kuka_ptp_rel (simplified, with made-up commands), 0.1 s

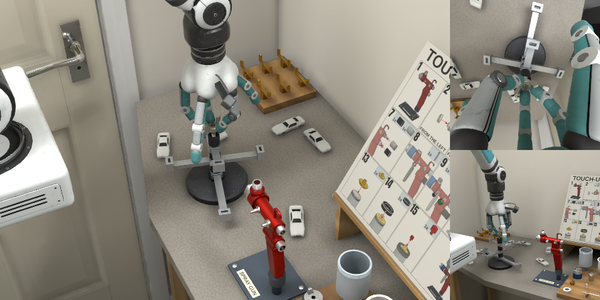R joints -2 13 129 1 38 -120, 455 14 155, 0 1 -100, -52 85 1, 15, tips 0 -16 147, 96 -31 142, 10 13 147, -9 12 147, -96 -31 141. Torso joints 759. Base. Camera 68 -989 1030, 28 70 -66, 91 -41 -4

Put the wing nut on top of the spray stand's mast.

PTP_REL {A1 0.00, A2 0.21, A3 -0.04, A4 0.00, A5 -0.18, A6 0.00}
GRIP(0.3)
